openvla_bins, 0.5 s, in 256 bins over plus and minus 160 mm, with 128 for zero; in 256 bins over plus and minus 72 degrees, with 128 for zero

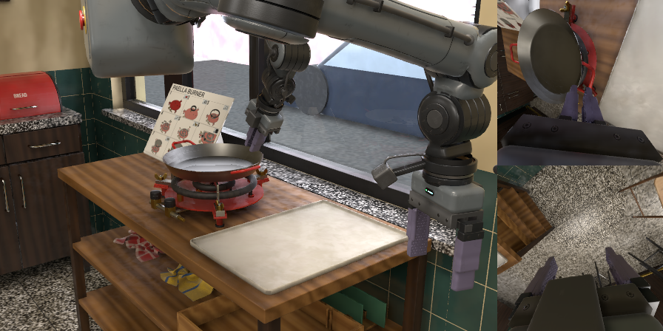R 262 135 793, 1 95 30, 30 28 -91, 94. L 11 -57 1543, -30 72 63, 54 67 -51, 13. Base. Camera 1484, -1 -95 -30

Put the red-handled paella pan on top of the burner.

128 128 128 128 128 128 255 128 106 121 128 128 128 189 128 128 128
